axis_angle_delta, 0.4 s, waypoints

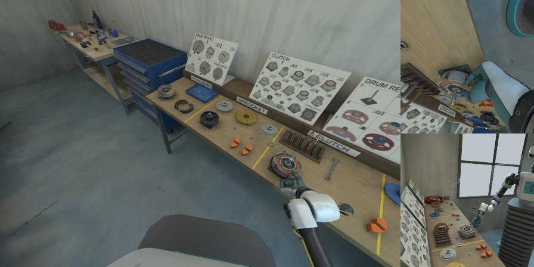R 420 -358 61, 99 -7 -14, -13 9 -99, 5, tips 15 33 124, 16 61 125, 6 45 65, -10 42 58, -22 40 54. Base. Camera 69 7 678, 65 10 -75, 15 -99 0

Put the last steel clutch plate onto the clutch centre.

position: -2.1 0.0 1.5; rotation: 0.61 0.04 -0.79 5.8; gripper: 0.4; thumb: 0.0 0.0 0.0; index: 0.0 0.1 0.0; middle: 0.0 -0.2 0.7; ring: 0.0 -0.1 0.5; little: 0.1 -0.1 0.5
base: 0.0 0.0 0.0
